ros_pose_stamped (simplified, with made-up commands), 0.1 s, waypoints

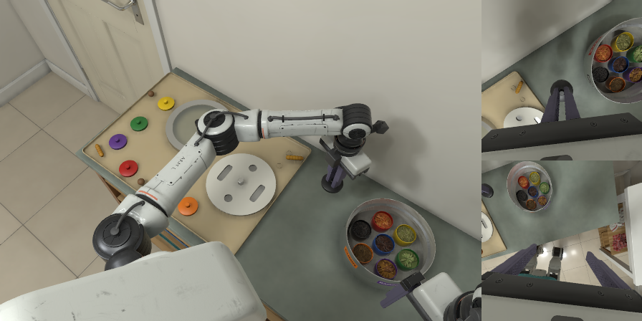R 416 -145 1155, 0 0 -100, 0 -100 0, 128. L 580 244 923, 0 0 -100, 6 -100 0, 12. Base. Camera 155 -80 1808, 22 48 -85, 89 -46 -3
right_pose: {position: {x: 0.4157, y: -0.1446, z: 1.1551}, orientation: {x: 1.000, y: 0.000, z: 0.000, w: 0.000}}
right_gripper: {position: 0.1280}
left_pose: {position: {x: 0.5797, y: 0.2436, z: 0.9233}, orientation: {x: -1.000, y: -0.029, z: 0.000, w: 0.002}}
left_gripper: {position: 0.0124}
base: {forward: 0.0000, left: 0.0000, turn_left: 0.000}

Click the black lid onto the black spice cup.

right_pose: {position: {x: 0.4161, y: -0.1450, z: 1.1553}, orientation: {x: 1.000, y: 0.000, z: 0.000, w: 0.000}}
left_pose: {position: {x: 0.5869, y: 0.1928, z: 0.9263}, orientation: {x: -1.000, y: 0.019, z: 0.000, w: 0.002}}
left_gripper: {position: 0.0000}
base: {forward: -0.0002, left: 0.0000, turn_left: 0.000}
